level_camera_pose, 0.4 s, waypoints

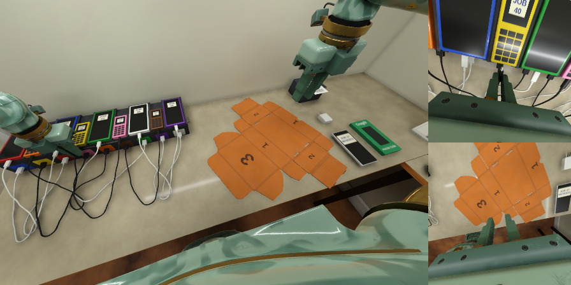R 230 235 309, 0 100 0, 96 0 28, 25. L -484 431 249, 0 100 3, 96 -1 28, 8. Base. Camera 1267, 0 83 56, 100 0 0
R557559327500600500596500528025 L379608312500600503596499528008 B500500500

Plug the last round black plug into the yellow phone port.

L378607315500600503596499528000
